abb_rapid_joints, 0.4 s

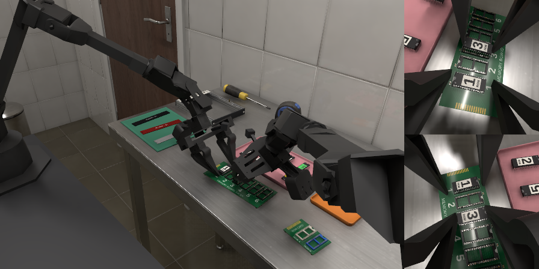R joints 46 41 68 29 48 120, 435 18 28, 4 55 -83, 100 0 4, 36. L joints 36 31 91 47 43 95, 433 74 15, 0 -62 -79, -100 -1 0, 51. Camera -28 -350 473, 59 63 -51, 73 -68 0
T_ROB_R: MoveAbsJ [45.6,41.3,67.9,29.0,48.0,119.5], vmax, fine, tool0;
T_ROB_R: g_MoveTo 35.7;
T_ROB_L: MoveAbsJ [35.9,31.2,91.0,46.8,43.2,95.2], vmax, fine, tool0;
T_ROB_L: g_MoveTo 51.0;

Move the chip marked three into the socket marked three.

T_ROB_R: MoveAbsJ [45.4,41.8,67.7,29.6,48.3,119.2], vmax, fine, tool0;
T_ROB_R: g_MoveTo 25.7;
